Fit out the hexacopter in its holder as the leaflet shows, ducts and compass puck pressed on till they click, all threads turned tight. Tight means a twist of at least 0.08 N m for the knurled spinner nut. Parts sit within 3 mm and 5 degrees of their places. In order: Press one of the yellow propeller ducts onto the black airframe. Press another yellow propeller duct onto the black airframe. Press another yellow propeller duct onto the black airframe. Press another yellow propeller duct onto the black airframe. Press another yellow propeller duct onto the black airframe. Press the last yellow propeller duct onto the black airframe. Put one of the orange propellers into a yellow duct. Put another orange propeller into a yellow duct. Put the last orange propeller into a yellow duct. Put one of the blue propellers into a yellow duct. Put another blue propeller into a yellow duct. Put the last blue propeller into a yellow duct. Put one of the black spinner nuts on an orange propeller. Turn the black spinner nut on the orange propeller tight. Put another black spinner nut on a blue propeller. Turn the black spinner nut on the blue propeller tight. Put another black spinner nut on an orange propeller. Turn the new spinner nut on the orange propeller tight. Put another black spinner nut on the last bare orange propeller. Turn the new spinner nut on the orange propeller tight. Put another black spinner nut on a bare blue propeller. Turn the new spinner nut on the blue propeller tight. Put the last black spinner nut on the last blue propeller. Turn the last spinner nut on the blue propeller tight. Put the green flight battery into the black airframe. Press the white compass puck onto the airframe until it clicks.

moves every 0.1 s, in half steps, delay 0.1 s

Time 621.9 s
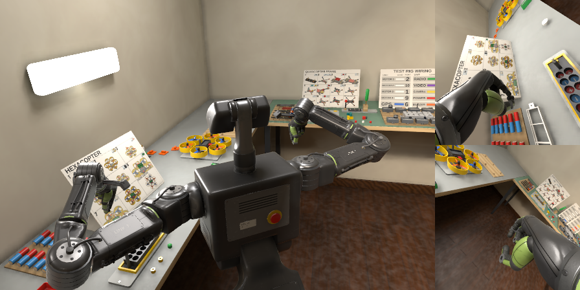C523 R578641584500600501502499600011t517529606i518565608m506544574r490540566l479539559e635622517 L394647486474597503490500401002t515466624i516441626m507456567r490458560l479460554e409618387

B542455521
B544453522
B545452522
B546450522
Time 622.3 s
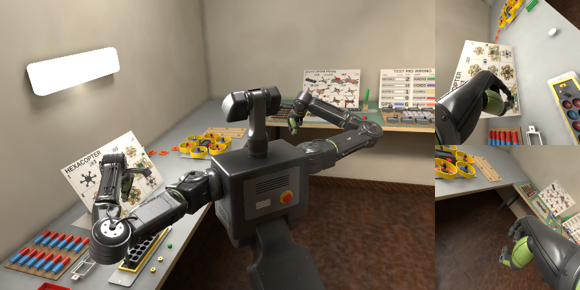C523 R583641613500600501496499600011t517529606i518565608m506544574r490540566l479539559e644622549 L406647502474597501496500400002t515466624i516441626m507456567r490458560l479460554e426618405

B548448523
B549447524
B549447524
B550447524
